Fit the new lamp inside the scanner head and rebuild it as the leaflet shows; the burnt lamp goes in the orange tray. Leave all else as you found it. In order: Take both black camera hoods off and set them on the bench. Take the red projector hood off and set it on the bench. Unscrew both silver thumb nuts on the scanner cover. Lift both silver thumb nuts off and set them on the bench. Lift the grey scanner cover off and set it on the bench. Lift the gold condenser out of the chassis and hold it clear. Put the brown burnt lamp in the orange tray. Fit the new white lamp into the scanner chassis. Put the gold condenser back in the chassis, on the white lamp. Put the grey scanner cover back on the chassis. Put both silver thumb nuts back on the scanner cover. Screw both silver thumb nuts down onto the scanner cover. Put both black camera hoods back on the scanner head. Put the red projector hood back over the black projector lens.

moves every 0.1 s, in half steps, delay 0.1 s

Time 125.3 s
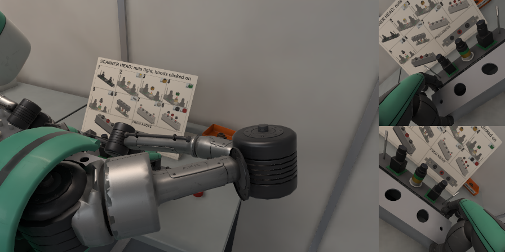C530 R475633407500600500537500593053t515511624i523580625m507580625r490540565l478540558e534562337 L417634430500600500463500407052t515486624i524419625m507419625r490460563l479461557e328554421

R500496500r500500497 L500496500r500500497
R500478500t502530494i499484498m499484496r500500497l501501498 L500480500r500500497l500500498
R500456500l501500498 L500456500t502470493r500500497l500500498
R500426500r500500497l500500498 L500426500
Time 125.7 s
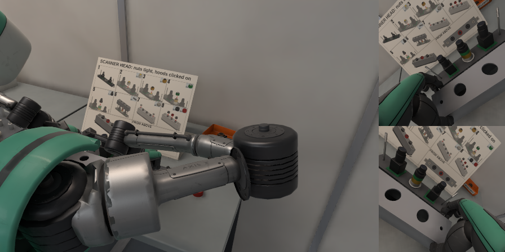C530 R475629407500600500537500593052t515512624i524579625m506579625r490540561l479540555e534560336 L417630430500600500463500407052t515487624i524420626m506419625r490460559l479461554e327553420

R500404500e499460481 L500404500r500499498l500499498e482462477
R503392507r500501497l500500498e497454482 L503394507e484458476
R507398519e494460490 L507400519e490462480
R519426548r500501498l500501498e492472507 L519426548r499499499l500499499e509476494
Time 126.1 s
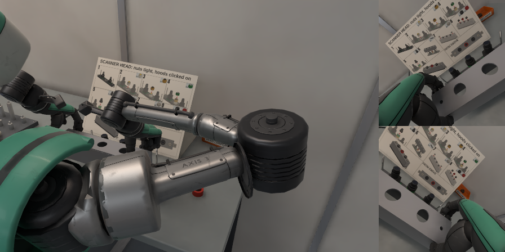C530 R475609408500600500537500593052t515512625i524579625m506579625r490541558l479540553e534552333 L417610431500600500463501407052t515486624i524419626m506419625r490459558l479460552e324545415

R531456578e489482526 L531456576e523484508
R539482596500502500500e486492540 L538482595e535494518
R538500595r500501499l500501499e486500545 L537498593r500499499l500499499e541498520
R526528569e489510537 L528526569e536506520
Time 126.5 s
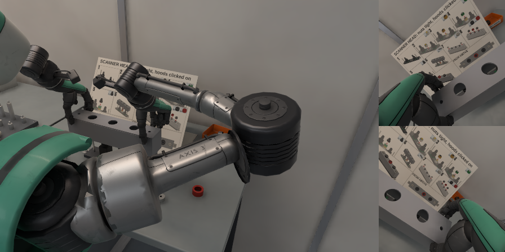C530 R481603423499600499537501593052t515512625i524579625m506579625r490541557l478541552e532550337 L423604446500600500463500407052t515486624i524419626m506419625r490458557l478459551e328543417

R515550542 L516550541
R506566515t502530494r499502499 L506566515
R501566504 L501566504
R499558498 L500558500
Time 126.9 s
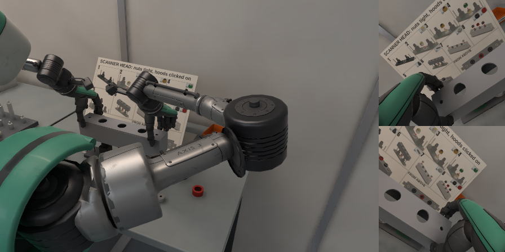C530 R484613431500600499538501593052t514512625i524579625m506579625r490543556l478542551e530553343 L426614454500600500463500407052t515486624i524419626m506419625r490458556l478458551e333546421

R499546498 L499548498
R499526498 L499526498
R499510498
hold
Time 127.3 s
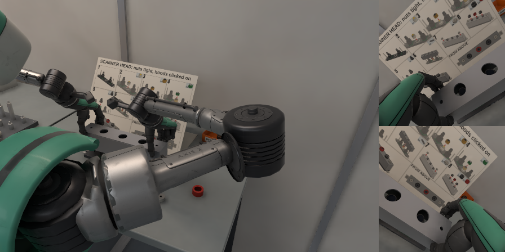C530 R484622431500600500538500593052t514512625i524579625m506579625r490543556l478542551e530558345 L426622454500600500463500407052t515486624i524419626m506419625r490458556l478458551e335550422

hold
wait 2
R500500500 L500502500
R500502500 L500504500
R500510500 L500510500
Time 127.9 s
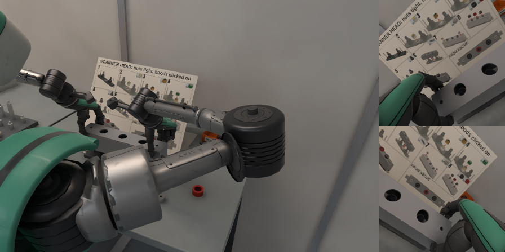C530 R484622431500600500538500593052t514512625i524579625m506579625r490543556l478542551e530558345 L426622454500600500463500407052t515486624i524419626m506419625r490458556l478458551e335550422

R497516499e498500505 L500516500e503500503
R497524499 L499522498e508502503
R499526498 L499526498
R500530500 L499530498
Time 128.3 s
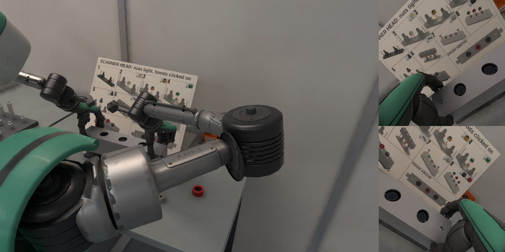C530 R484625431500600500538500593052t514512625i524579625m506579625r490543556l478542551e530558345 L426626454500600500463500407052t515486624i524419626m506419625r490458556l478458551e335551423

R500528500 L500528500
R500518500 L500518500
R499506498
hold
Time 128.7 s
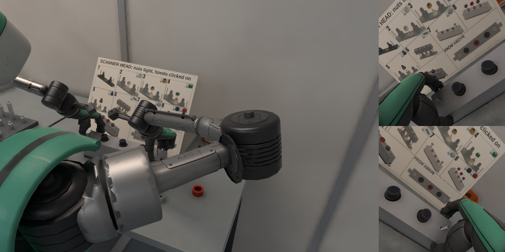C530 R484630431500600500538500593052t514512624i524579625m506579625r490543556l478542551e530560346 L426631454500600501463501407052t515487624i524419626m506419625r490458556l478458551e336553424

hold
R499502498t501516498i499492499m500492498 L500502500t501484498i499508499m500507498
R499500498t501500500i500500501m500499500 Lt500499500i500500501m500500501
Rt500499500i500501500m500501500 L500500500t500501500i500499500m500499500
R500498500t500499500i500501500m500501500 L499500498t500501500i500498500m500498500
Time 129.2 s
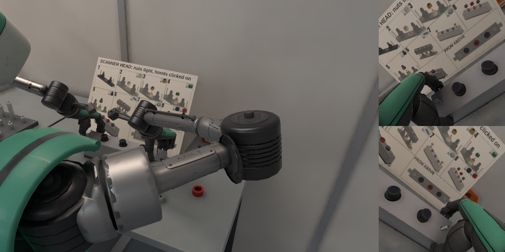C530 R484630431500600500538500593055t514510624i524580626m506580625r490543556l478542551e530560346 L426631454500600500463500407055t515488624i524418626m506419626r490458556l478458551e336553424

Rt500499500i500502500m500502500 Lt500501500i500498500m500498500
R500494500t500498500i500502500m500502500 L499494498t500502500i500497500m500497500
R500470500t500493500i500508500m500508500r500498504l500499503 L500470500t500508500i500493500m500493500r500500503l500502503
R501442497500496500500t501503500i500498499m500497500r501497510l501497509 L500442500t500496500i500502499m500504499r500502510l501503509
R503426486500482500500t501511500i500490500m500489500e510470466 L492424497500498500500t500488500i500509500m500511500e481466484
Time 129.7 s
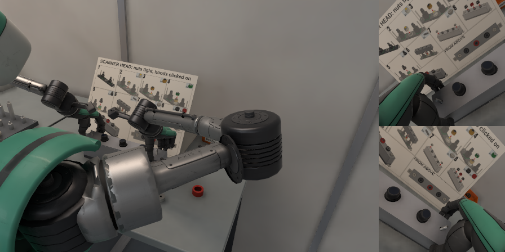C530 R484626431500600500538500593065t514505625i524586626m506586625r490542558l478541553e531559345 L426627454500600500463500407066t515493624i524412626m506413626r490458558l478459553e335551423

R505430470500464500500i500489500r500499506 L481426490500488500500t500488500i500511500m500512500e480468482
R509454453500438500500t500511500i500495500m500495500 L468456485498458501500t501500500i500503500m501500500e496474491
R512482444498416501500t500503500i500496500m500497500 L457492479498430501500t501493499i499504499m500503499r500500499l500500499e516486502
R514502438498406501500t500503500 L447526476501420502500t500499500i500503500m500503500r500500501l501500500e523500510
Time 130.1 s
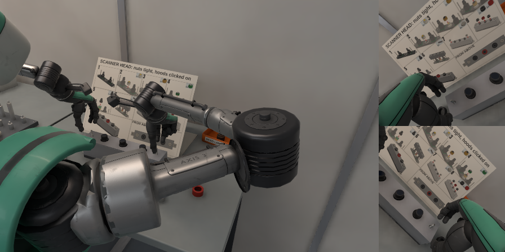C530 R485615424500600500507500600040t515519625i524575626m506574625r490540566l479539560e535557329 L421616452501600500481500402046t515484624i524422626m506422625r490460566l479461560e334546421

R512510439499408503500t500503499i500497499m500497499 L440548474501426502500t500496500i500505500m500505500r500500501e522510511
R511520442499410503500t500501500i500499500m500499500 L440568474499436503500t500493499i500504499m500503499r500500499
R509524447499410503500t500501500m500501500 L443578476499442503500t499500500i500501500m500501500r500500499
R508546451499410503500i500501500 L451578479499450503500t500496500i500503500m500503500
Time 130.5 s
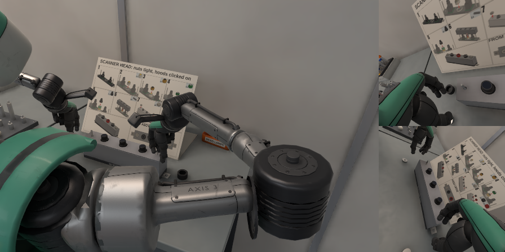C530 R488617412500600500445500584035t515521624i524572625m506571625r490540566l479539560e537562317 L410626447501600500530500405034t515476624i523428625m506428625r490460566l479461560e337550423

R509576453498414501500 L460568481500456500500t500502501i500500501m500500501r500500501
R509592458498430501500 L474546489500468500500
R504586468499454503500e500518515 L487522494i500499500
R501558482501476502500 Lt500501500
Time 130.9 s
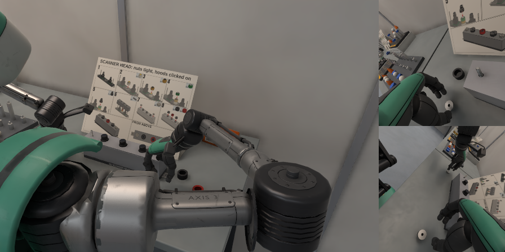C530 R489629404500600500412500547036t515521624i524572625m506573625r490540566l479539560e537567318 L403637444501600500553500415034t515477625i524428626m506428625r490460566l479461560e338555425

R501526491500490500500
hold
hold
R500502500 L500502500
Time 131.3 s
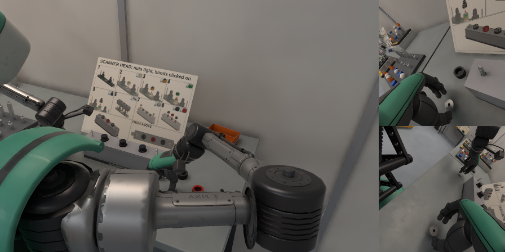C530 R490637402500600500407500537036t515521624i524572625m506573625r490540566l479539560e537568319 L403638443500600500555500416035t515478625i524428625m506428626r490460566l479461560e339555425

R500512500 L500512500
R499524498t500503500i500498500m500498500 L500524500t500496500i500503500m500503500
R497530499t500505500i500496500m500495500 L500530500t500494500i500505500m500506500e515508505
R498528501t500505500i500496500 L500528500t500494500i500505500
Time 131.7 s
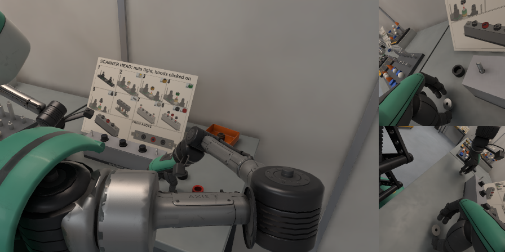C530 R489641402500600500407500537031t515524624i524571625m506570625r490540566l479539560e537569320 L403642443500600500555500416029t515475625i524431625m506431626r490460566l479461560e340557426

R500518500t500504500i500496500m500495500 L500518500t500495500i500505500m500506500
Rt500504500i500496500m500495500 Lt500495500i500505500m500506500
Rt500504500i500496500m500495500 Lt500495500i500505500m500506500
Rt500504500i500496500m500495500 Lt500499500i500505500m500501500
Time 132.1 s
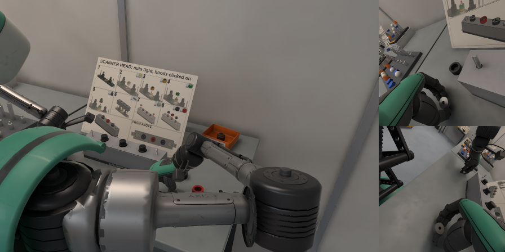C530 R489644401500600500407500537022t515528624i524566625m506565625r490540566l479539560e537570321 L403644443500600500554500416020t515471625i524436626m506437626r490460566l479461560e341557426

R500500500t500499500i500495500m500495500 Lt500494498i500502499m500503498
Rt500504499i500499500m500499500 Lt501486496i499505498m500506497r500500497l500500498
Rt501513496i499496498m500496497r500501498l500501498 Lt502478493i498508497m499510496l500500497
Rt502522493i499493497m500493496r500500497l501500497 Lt502477492i498510497m499510496r500500497
